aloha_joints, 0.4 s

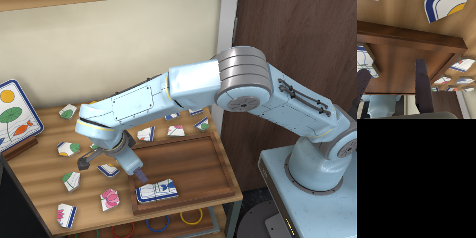R joints -12 44 -28 85 -12 81 115, 588 -71 918, -25 -12 -96, 43 -90 -1, 66. Torso joints 469. Base. Camera 568 486 1648, -14 -67 -73, -98 21 -1
[-0.215, 0.765, -0.497, 1.488, -0.218, 1.415, 2.001, 0.92, 0.469, 0.000, 0.000, 0.000]

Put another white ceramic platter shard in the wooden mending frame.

[-0.042, 0.876, -0.388, 1.232, -0.438, 1.350, 1.408, 0.92, 0.469, 0.000, 0.000, 0.000]
